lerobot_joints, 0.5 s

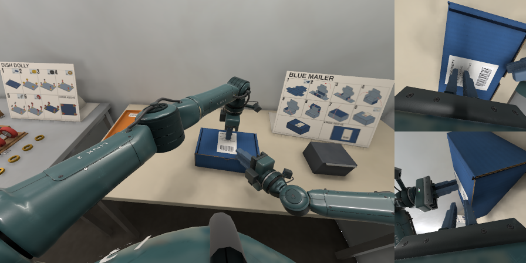R joints 70 52 -115 118 133 43 -150, 479 -91 106, 80 57 -20, -17 -9 -98, 17. L joints 80 -17 -78 22 -108 87 -53, 583 -54 99, 0 1 -100, -100 4 0, 13. Torso joints 399. Base. Camera 113 11 533, 73 10 -67, 14 -99 0
{"right_j1.pos": 69.8, "right_j2.pos": 51.6, "right_j3.pos": -114.7, "right_j4.pos": 118.3, "right_j5.pos": 133.0, "right_j6.pos": 43.2, "right_j7.pos": -150.3, "right_grip.pos": 16, "left_j1.pos": 80.3, "left_j2.pos": -17.5, "left_j3.pos": -77.8, "left_j4.pos": 21.7, "left_j5.pos": -107.9, "left_j6.pos": 87.0, "left_j7.pos": -53.5, "left_grip.pos": 12, "t1.pos": 398.6, "forward.pos": 0.0, "left.pos": 0.0, "turn_left.pos": 0.0}

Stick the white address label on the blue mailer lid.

{"right_j1.pos": 72.1, "right_j2.pos": 64.8, "right_j3.pos": -117.1, "right_j4.pos": 132.1, "right_j5.pos": 131.6, "right_j6.pos": 42.4, "right_j7.pos": -154.0, "right_grip.pos": 18, "left_j1.pos": 77.0, "left_j2.pos": -7.1, "left_j3.pos": -78.9, "left_j4.pos": 45.9, "left_j5.pos": -108.4, "left_j6.pos": 90.2, "left_j7.pos": -40.4, "left_grip.pos": 12, "t1.pos": 399.0, "forward.pos": 0.0, "left.pos": 0.1, "turn_left.pos": 0.0}
